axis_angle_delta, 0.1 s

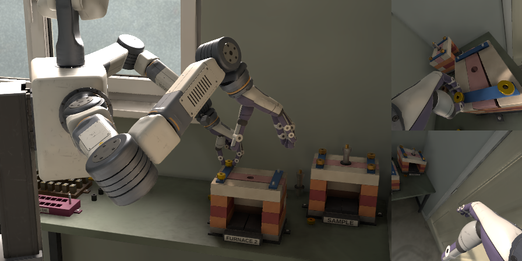R 420 -380 491, 0 0 -100, 100 0 0, 96, tips 15 -12 123, 21 106 124, 4 106 125, -13 107 122, -28 104 102. L 566 250 209, 0 1 -100, -97 22 0, 20, tips 16 -29 124, 24 -64 125, 6 -64 126, -10 -41 57, -22 -41 51. Base. Camera -40 -1502 896, 26 92 -30, 96 -27 0

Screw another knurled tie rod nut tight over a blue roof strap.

right position: 0.0 -0.1 0.0; thumb: 0.0 0.0 0.0
left position: 0.0 -0.1 0.0; rotation: -0.01 0.02 -1.00 16.9; gripper: 0.5; thumb: 0.1 -1.6 -0.5; index: -0.1 0.7 -0.3; middle: 0.0 0.8 -0.4; ring: -0.1 -0.1 -0.1; little: 0.0 0.0 0.0
base: 0.0 0.0 0.0
